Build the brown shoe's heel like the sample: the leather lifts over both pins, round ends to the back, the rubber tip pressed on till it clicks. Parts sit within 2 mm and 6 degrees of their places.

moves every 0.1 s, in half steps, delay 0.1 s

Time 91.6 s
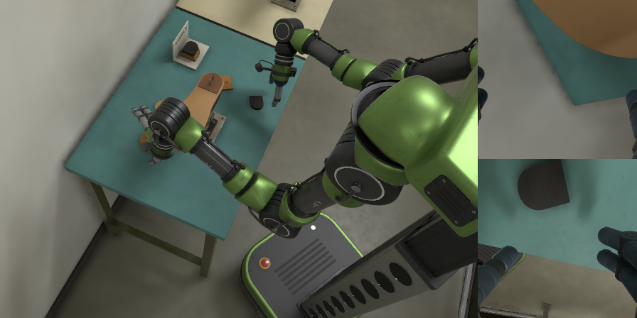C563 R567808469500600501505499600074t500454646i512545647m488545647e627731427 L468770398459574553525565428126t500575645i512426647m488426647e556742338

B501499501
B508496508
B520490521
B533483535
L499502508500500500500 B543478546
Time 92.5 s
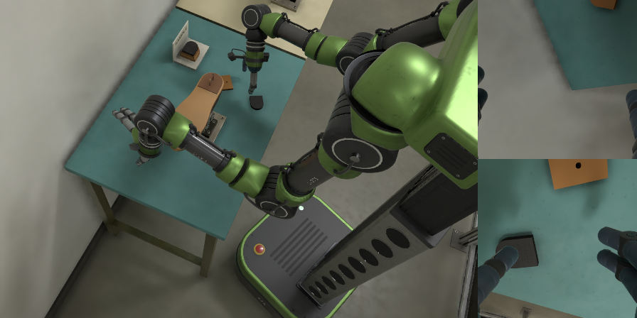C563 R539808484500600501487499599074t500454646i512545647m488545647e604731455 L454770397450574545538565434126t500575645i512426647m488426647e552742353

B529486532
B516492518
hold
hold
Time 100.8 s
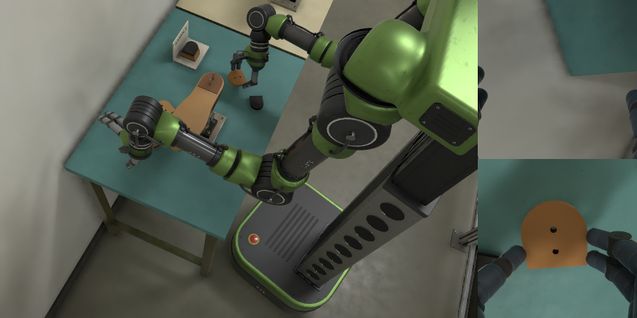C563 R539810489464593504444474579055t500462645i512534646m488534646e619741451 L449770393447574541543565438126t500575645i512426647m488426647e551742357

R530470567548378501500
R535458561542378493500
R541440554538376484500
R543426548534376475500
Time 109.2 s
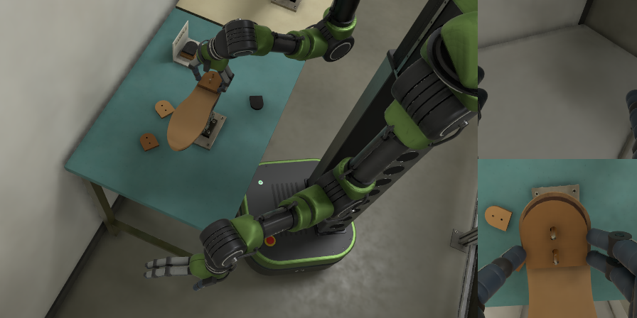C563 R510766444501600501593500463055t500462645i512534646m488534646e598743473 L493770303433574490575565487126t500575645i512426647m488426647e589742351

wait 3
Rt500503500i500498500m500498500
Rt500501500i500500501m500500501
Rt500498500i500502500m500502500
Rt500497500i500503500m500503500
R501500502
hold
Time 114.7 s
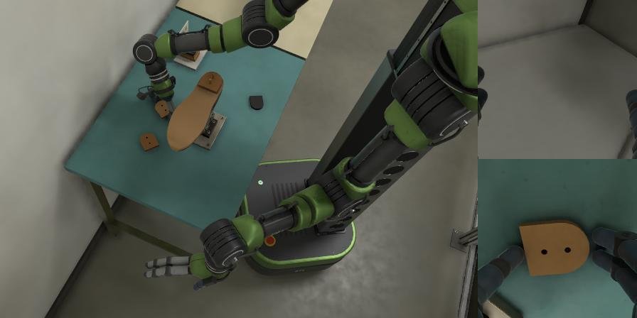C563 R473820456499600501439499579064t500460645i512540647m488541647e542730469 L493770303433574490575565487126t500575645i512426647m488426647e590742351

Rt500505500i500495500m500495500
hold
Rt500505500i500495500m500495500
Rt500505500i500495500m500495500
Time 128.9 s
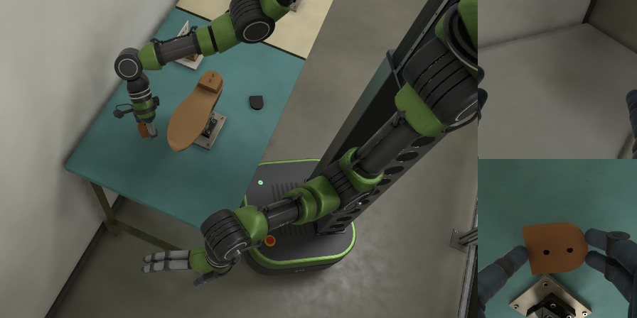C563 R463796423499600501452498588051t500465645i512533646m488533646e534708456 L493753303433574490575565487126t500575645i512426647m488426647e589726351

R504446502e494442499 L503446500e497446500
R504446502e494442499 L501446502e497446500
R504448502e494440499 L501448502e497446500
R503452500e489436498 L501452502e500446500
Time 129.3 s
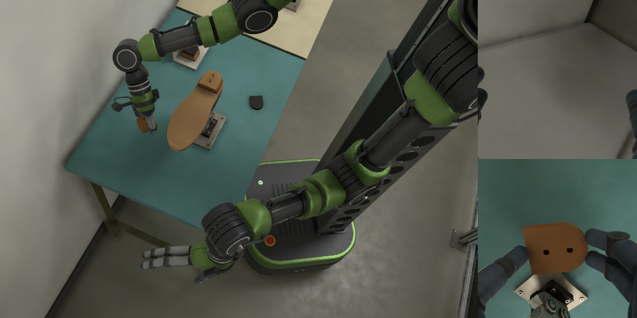C563 R464788423499600501452498588051t500465645i512533646m488533646e534699456 L493744303433574490575565487126t500575645i512426647m488426647e589717351

R503464500e485442496 L501464502e500454500
R501478502e488460497
hold
L503496500
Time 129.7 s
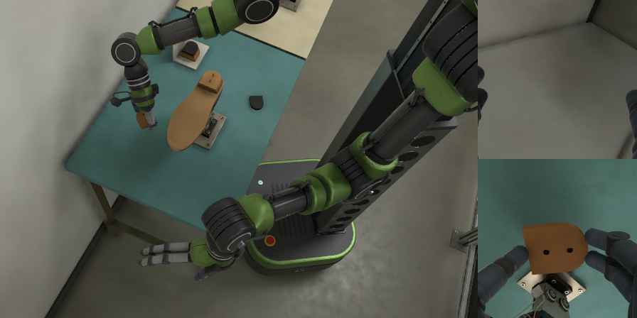C563 R464783423499600501452498588051t500465645i512533646m488533646e533692456 L493740303433574490575565487126t500575645i512426647m488426647e590711351

hold
hold
hold
R506492505499502498500
R510488513496506498500
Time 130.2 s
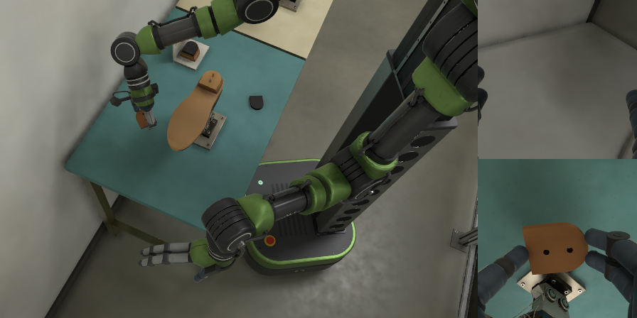C563 R464783423499600501453499588051t500465645i512533646m488533646e533692456 L493740303433574490575565487126t500575645i512426647m488426647e590712351

R514478525494512495500
R520468537491520492500
R529452548491526492500
R539438558494532492500
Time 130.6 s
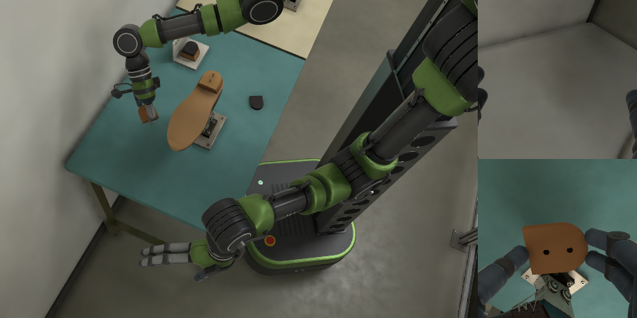C563 R466779428503600497461504592051t500465645i512533646m488533646e539697460 L493740303433574490575565487126t500575645i512426647m488426647e590711351

R551428562497536492500
R563420561501538492500
R575416557504542492500
R585414551507546492500
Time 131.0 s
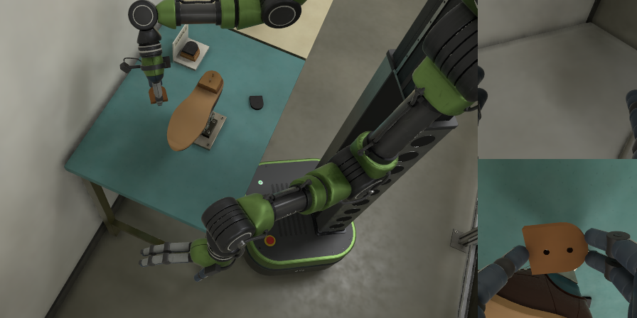C563 R475766438506600495482506598051t500465645i512533646m488533646e555706466 L493740303433574490575565487126t500575645i512426647m488426647e590711351

R600416547507550492500
R614420542510554493500
R624434532509558496500
R628454521511558502500
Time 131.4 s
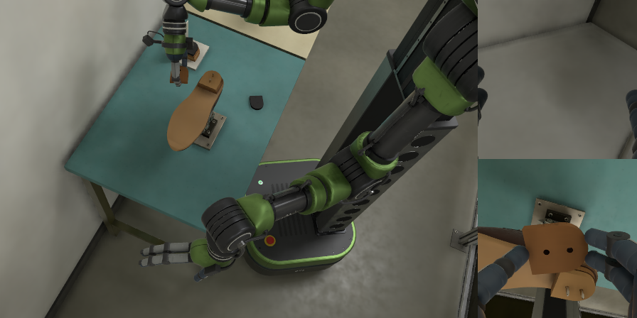C563 R493753445508600498512501599051t500465645i512533646m488533646e576712469 L493740303433574490575565487126t500575645i512426647m488426647e590711351

R616488511510550507500
R596516505508540514500
R564532502504526512500
R537534502502516509500
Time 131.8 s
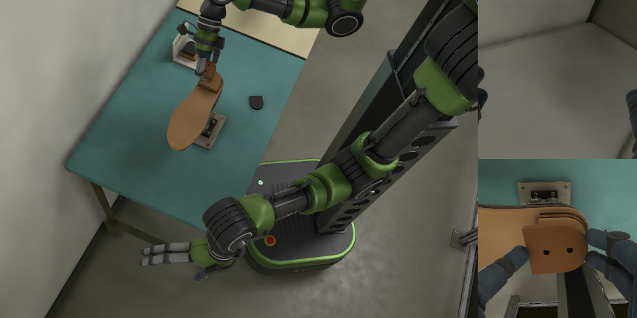C563 R510753447502600501537498593051t500465645i512533646m488533646e600713470 L493740303433574490574566487126t500575645i512426647m488426647e590711351

R514522502
hold
hold
hold
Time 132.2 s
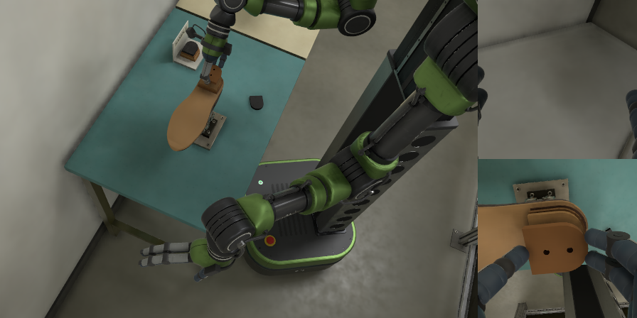C563 R511756447500600501540499592051t500465645i512533646m488533646e603712471 L493740303433574490575565487126t500575645i512426647m488426647e589711351

L504498502
hold
R503500500500500503500
R501504502498500504500
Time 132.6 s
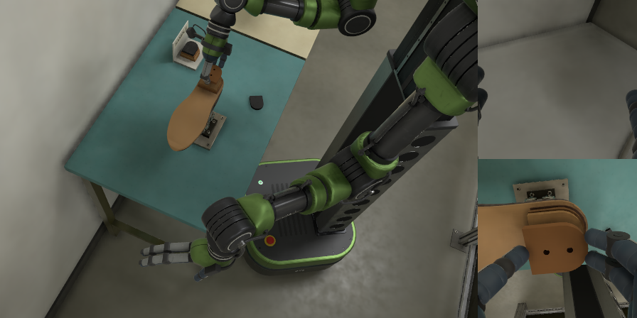C563 R511756447500600501540499592051t500465645i512533646m488533646e603712471 L493740303433574490575565487126t500575645i512426647m488426647e590711351

R501506502497500502500
R501508502497500502500
R502508499
R503508500
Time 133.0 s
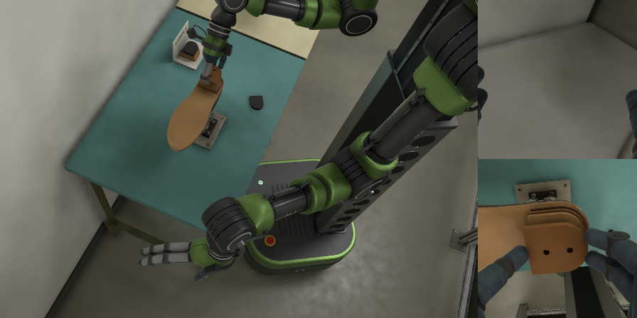C563 R511758447499600500540501592051t500465645i512533646m488533646e604712471 L493740303433574490575565487126t500575645i512426647m488426647e589711351

R503508500
R503508500
R501508502
R501510502
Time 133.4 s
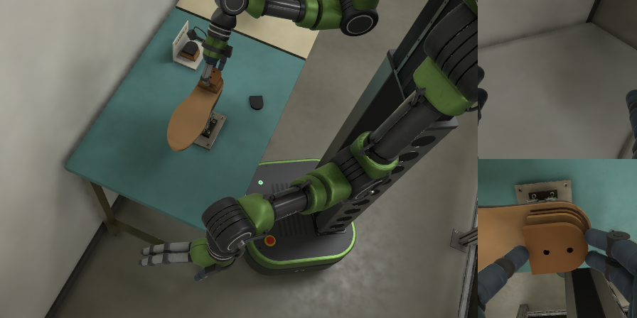C563 R511759447498600500540501592051t500465645i512533646m488533646e605712471 L493740303433574490575565487126t500575645i512426647m488426647e590711351

R501512502
R503512500
R503510500
R503508500
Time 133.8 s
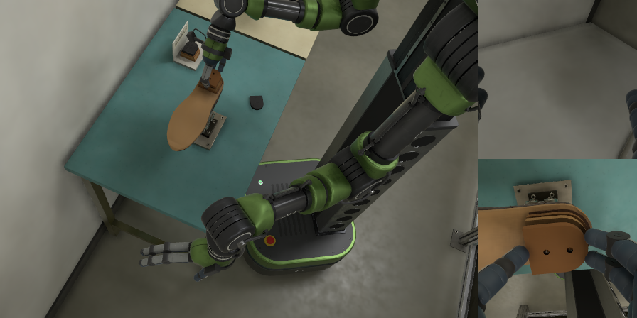C563 R511761447498600500540501592051t500465645i512533646m488533646e605712471 L493740303433574490575565487126t500575645i512426647m488426647e590711351

R503506500
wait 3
Rt500502500i500498500m500498500
Rt500501500i500499500m500500501
Rt500498500i500502500m500502500
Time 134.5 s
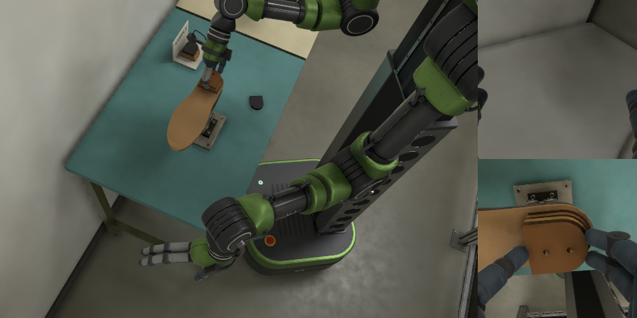C563 R511762447498600500540501592054t500463645i512534646m488534647e605712471 L493740303433574490575565487126t500575645i512426647m488426647e590711351

Rt500497500i500503500m500503500
hold
R501500502
Ri500502500m500502500
hold
R501494502t500496500i500505500m500505500
R501482502
R507466500503496500500
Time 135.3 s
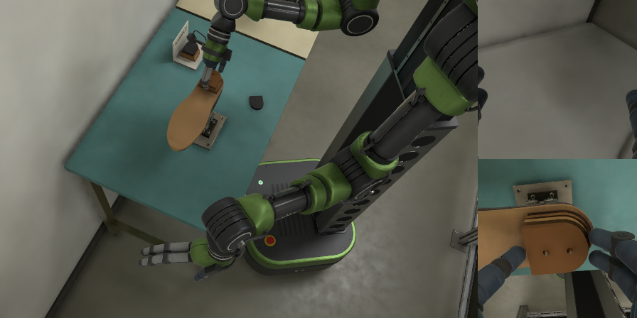C563 R511762447498600500540501592062t500460645i512539646m488539646e605712471 L493740303433574490575565487126t500575645i512426647m488426647e589711351

R516448495507488502500
R532446493515470504500
R552458496522450506500
R573490508528428504500t500503500i500498500m500498500
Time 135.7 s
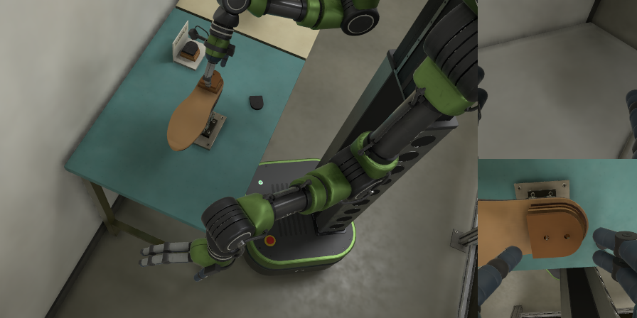C563 R514754446497600504531497595066t500458645i512541646m488541646e606712472 L493740303433574490575565487126t500575645i512426647m488426647e590711351

R593528521527410500500t500506500i500496500m500496500
R602566533524396492500t500502500i500498500m500498500
R602596539519388488500t500505500i500496500m500496500
R593618541514384485500t500499500i500500501m500500501
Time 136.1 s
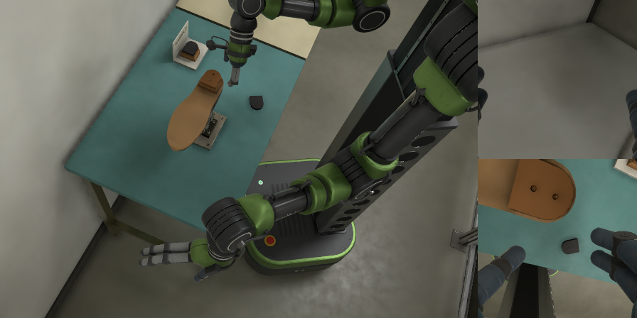C563 R529759450491598517480482596060t500462645i512538646m488539646e615710475 L493740303433574490575565487126t500575645i512426647m488426647e590711351

R583630541511382484500m500501500
R576636541508382484500i500501500m500501500
R568638541507382482500t500499501
R563638545502384479500
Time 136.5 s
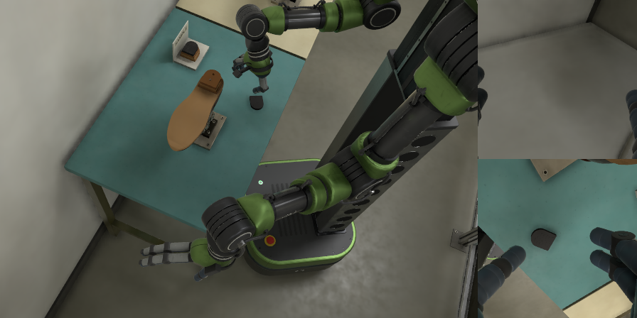C563 R542781457487598516423480560060t500461645i512538647m488538647e619709475 L493740303433574490575565487126t500575645i512426647m488426647e589711351

R557636550496388475500
R545626551491404474500
R535610546488426477500
R523586538487452482500
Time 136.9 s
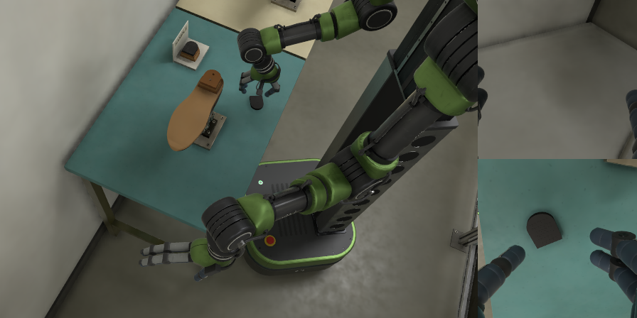C563 R551804465493599508400493504060t500461646i512538647m488538647e613710473 L493740303433574490575565487126t500575645i512426647m488426647e589711351

R512560526487474490500
R506536515
R503518508
hold
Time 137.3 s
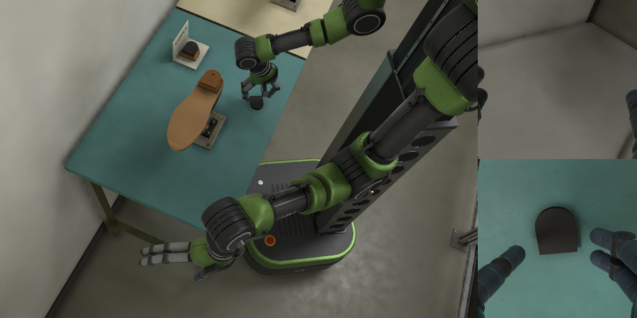C563 R553814469499600500401499488060t500461646i512538647m488538647e609711471 L493740303433574490575565487126t500575645i512426647m488426647e589711351

hold
hold
hold
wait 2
R500500500
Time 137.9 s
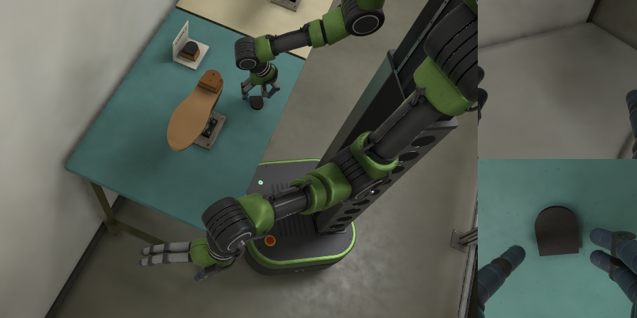C563 R553814469499600500401499488060t500461646i512538647m488538647e609711471 L493740303433574490575565487126t500575645i512426647m488426647e589711351

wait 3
R501506502
R501512502498500501500t500504500i500496500m500496500
R501518502t500503500i500498500m500498500
R501522502t500505499i500496500m500496500
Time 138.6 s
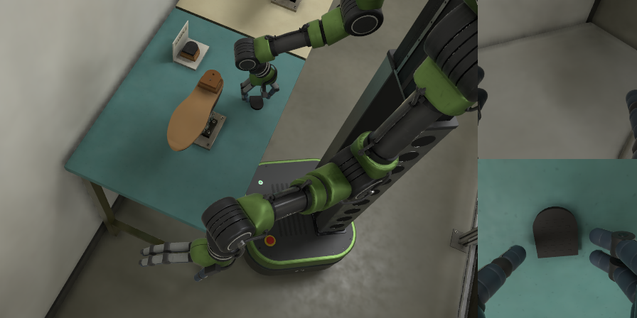C563 R553816469499600500401499488056t500463646i512536647m488536647e608712470 L493740303433574490575565487126t500575645i512426647m488426647e589711351

R501522502t500502500i500499500m500499500
R500520500t500505499i500496499m500496499
R502516499t500499500i500499500m500499500
R503512500t500499500m500499500
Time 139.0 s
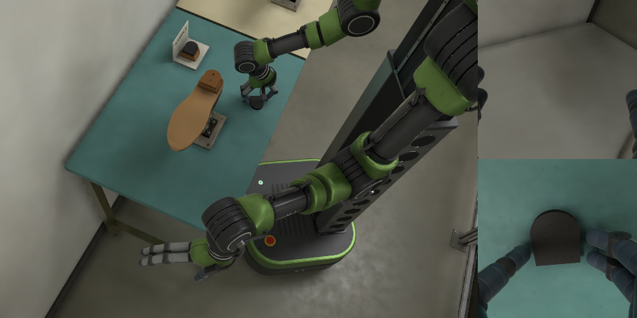C563 R553820469499600500401499488050t500467645i512533646m488534646e605712470 L493740303433574490575565487126t500575645i512426647m488426647e589711351

R503508500
hold
hold
Rt500503501i500496500m500496500
Rt500504500i500490500m500490500
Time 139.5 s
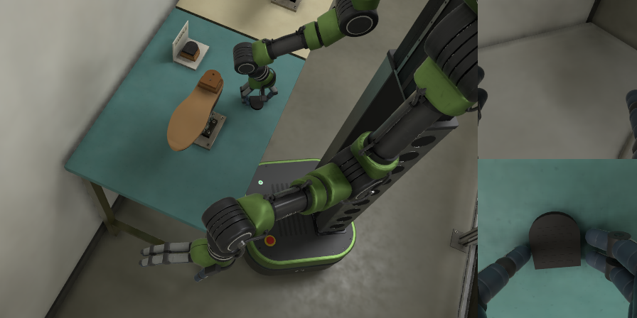C563 R553820469499600500401499488051t500466645i512534647m488534646e605712470 L493740303433574490575565487126t500575645i512426647m488426647e589711351

Ri500494500m500495500
Rt500505500i500495500m500495500
Rt500500501i500499500m500499500
Rt500503500i500497500m500497500
Rt500505499i500496499m500496499
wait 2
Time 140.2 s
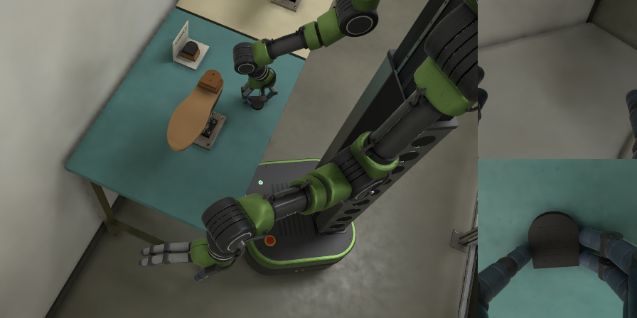C563 R553820469499600500401499488042t500468645i512527646m488527646e605712470 L493740303433574490575565487126t500575645i512426647m488426647e589711351

R501496502
R501484502
R500460497501490502500
R500434493504478505500
R492406486503448510500
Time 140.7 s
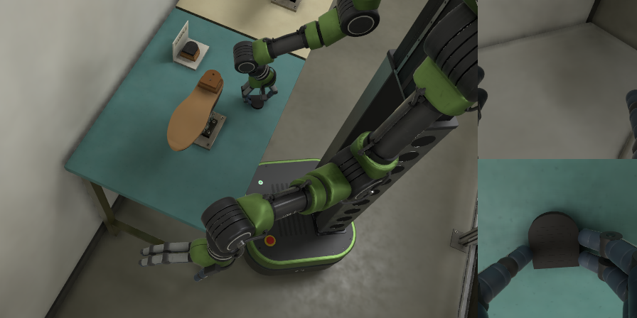C563 R553817469499600500401499486041t500468645i512527646m488527646e608712471 L493740303433574490575565487126t500575645i512426647m488426647e589711351

R486384481501420514500
R473366478495396516500
R464358479491386514500
R456354481487386510500
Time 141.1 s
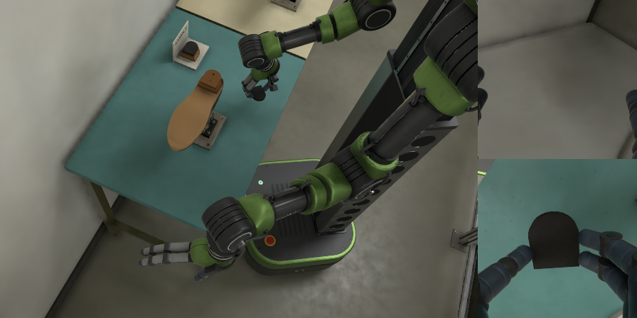C563 R550797465491600497418491444041t500468645i512527646m488527646e619709477 L493740303433574490575565487126t500575645i512426647m488426647e589711351

R450354483486386505500
R441356481487386500500
R436360481490386497500
R424368475494384495500
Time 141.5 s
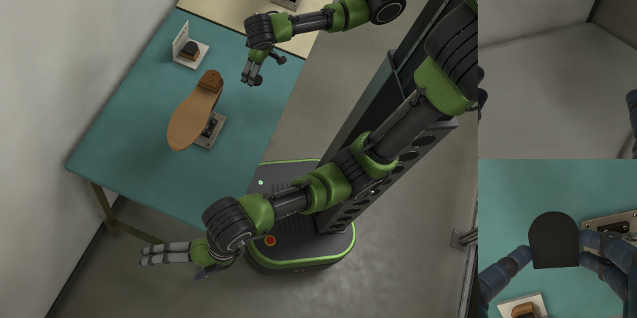C563 R541773462495599484469483406041t500468645i512527646m488527646e620708478 L493740303433574490575565487126t500575645i512426647m488426647e589711351

R414378469498380497500
R407402459501378502500
R405426453505378506500
R413458447509380516500
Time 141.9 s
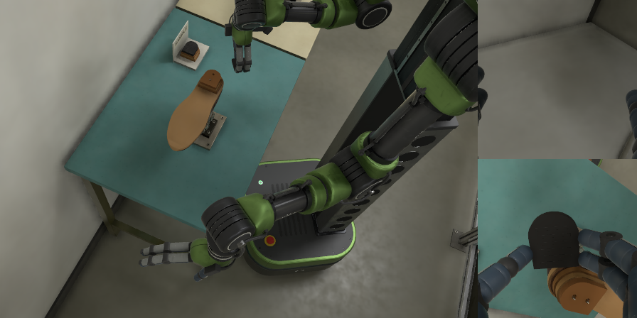C563 R527754456508598483536481408041t500468645i512527646m488527646e607712475 L493740303433574490575565487126t500575645i512426647m488426647e589711351

R424484445513386520500
R440510450512402523500
R456528458511422522500
R473536470506448515500
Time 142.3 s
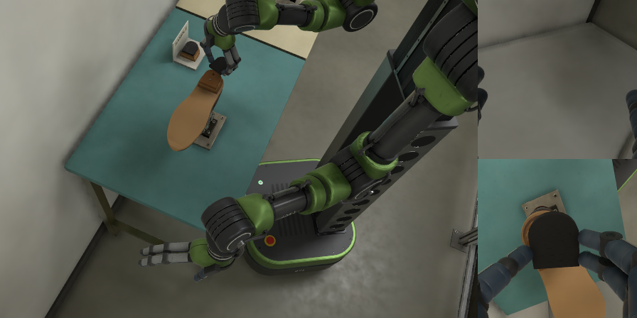C563 R514752447506600495585493447041t500468645i512527646m488527646e603712475 L493740303433574490575565487126t500575645i512426647m488426647e590711351

R487534482502470509500
R495524494
hold
hold
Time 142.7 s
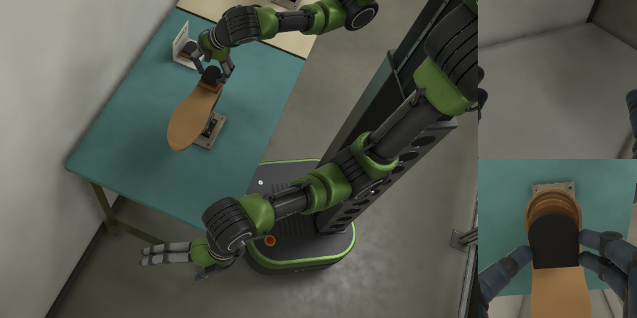C563 R510757444501600498593498463042t500468645i512527646m488527646e604712476 L493740303433574490575565487126t500575645i512426647m488426647e589711351

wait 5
R504498502
hold
hold
hold
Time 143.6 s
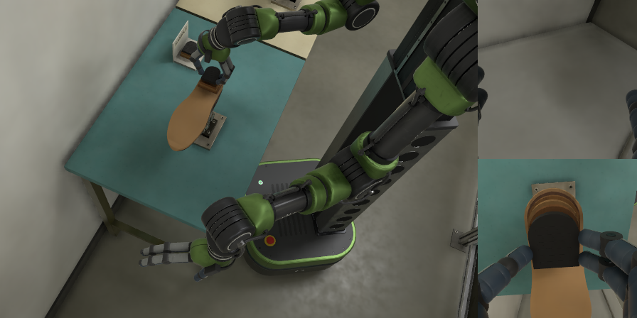C563 R511757445501600498593498463042t500468645i512527646m488527646e604712476 L493740303433574490575565487126t500575645i512426647m488426647e589711351

hold
R500502500501500502500
R500504500
R500506500
R501506502
R503508500
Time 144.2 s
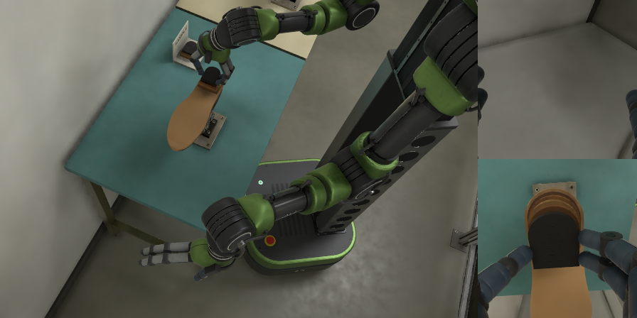C563 R510758444500600498593499463042t500468645i512527646m488527646e604712476 L493740303433574490575565487126t500575645i512426647m488426647e589711351

R503508500
hold
hold
hold
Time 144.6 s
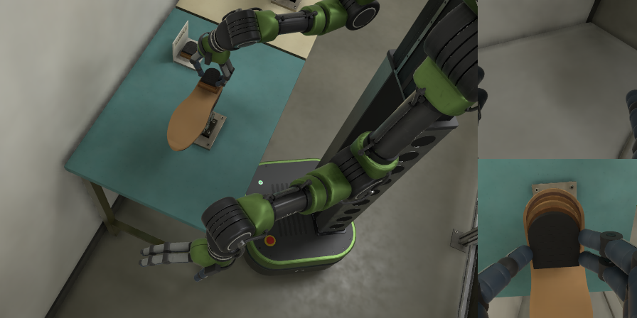C563 R511759444500600498593499463042t500468645i512527646m488527646e604712476 L493740303433574490575565487126t500575645i512426647m488426647e589711351

R501500502t500507499i500495499m500495499
R501502502t500516496i500489497m500488497
R501506502t500525492i500481495m500481495
R503510500t500526491i500479494m500479494
R503514500t500526491m500479493
R504518502
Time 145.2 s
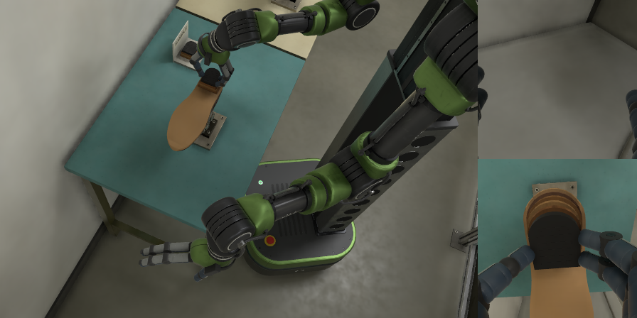C563 R510759444500600498593499463039t500470644i512527646m488526646e604712476 L493740303433574490575565487126t500575645i512426647m488426647e589711351

R504522502i500479494
R504524502
R504524502
hold
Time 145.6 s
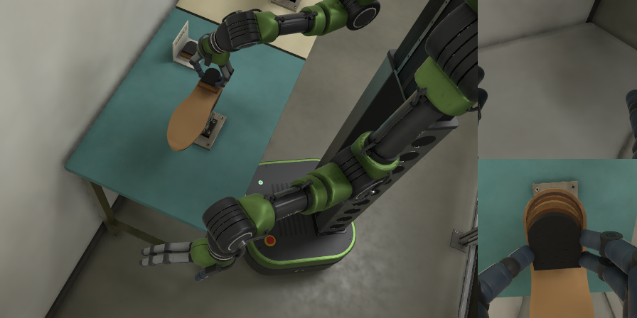C563 R510760444500600498593500463039t500470644i512526646m488526646e604712476 L493740303433574490574566487126t500575645i512426647m488426647e589711351

R504512502
R504504502
R504498502
R503494500
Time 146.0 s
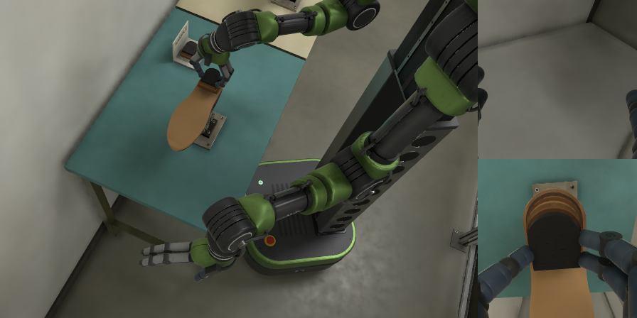C563 R510760444500600498593499463039t500470644i512526646m488526646e604712476 L493740303433574490575565487126t500575645i512426647m488426647e589711351

R503494500
R503494500501500502500
hold
hold
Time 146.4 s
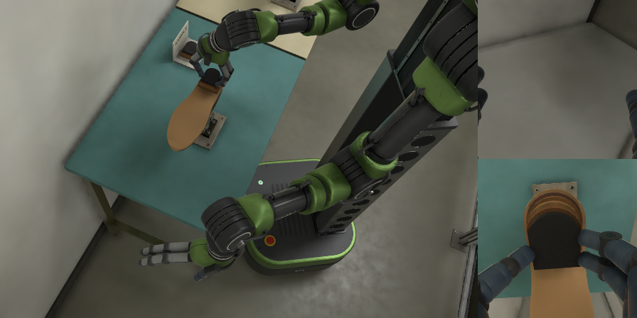C563 R510760444500600499593499463039t500470644i512526646m488526646e604712476 L493740303433574490575565487126t500575645i512426647m488426647e589712351

hold
R503498500
hold
hold
hold
Rt500516496i500487497m500487497
Rt500503500i500498500m500498500
Rt500499500i500501500m500501500
Rt500498500i500502500m500502500
Rt500498500i500503500m500503500
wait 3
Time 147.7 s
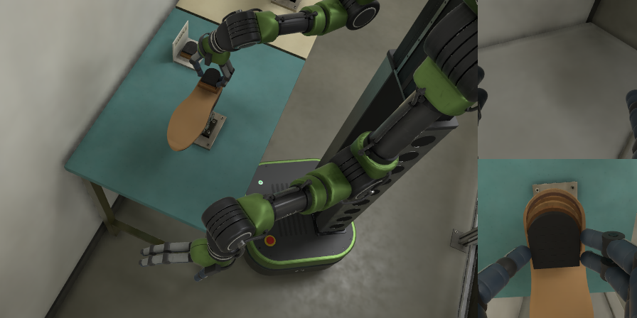C563 R510759444500600499593500463046t500466645i512530647m488530646e604712476 L493740303433574490575565487126t500575645i512426647m488426647e589711351

R501496502t500494500i500508500m500507500
R503486500t500485500i500516500m500516500
R502466503499500498500t500485500i500516500m500517500
R505442506496500498500t500490500
R509426516492502496500
